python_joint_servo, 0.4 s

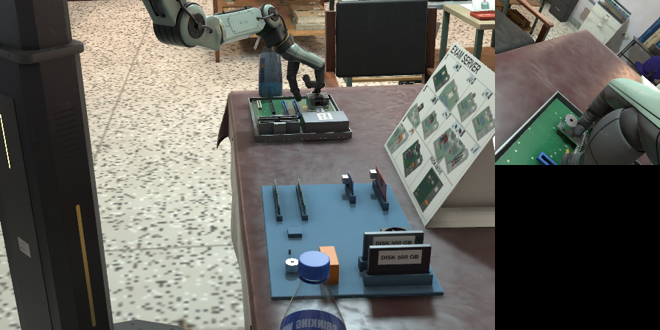R joints -10 25 63 -30 -62 52, 735 35 818, 2 -2 -100, 82 -57 2, 14, tips 19 33 149, 20 79 150, 8 52 89, -13 48 79. Torso joints 730. Base. Camera -669 -1157 1398, 64 66 -40, 71 -70 -2
arm.servo_j([-0.170, 0.438, 1.101, -0.515, -1.083, 0.912])
arm.gripper.move(0.014)
arm.move_thumb(0.019, 0.033, 0.149)
arm.move_index(0.020, 0.079, 0.150)
arm.move_middle(0.008, 0.052, 0.089)
arm.move_ring(-0.013, 0.048, 0.079)
torso.move(0.730)
base.move(0.000, 0.000, 0.000)

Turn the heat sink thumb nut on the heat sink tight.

arm.servo_j([-0.209, 0.474, 1.036, -0.539, -1.080, 0.963])
arm.gripper.move(0.013)
arm.move_index(0.020, 0.078, 0.150)
arm.move_middle(0.008, 0.052, 0.090)
base.move(0.000, 0.000, -0.001)
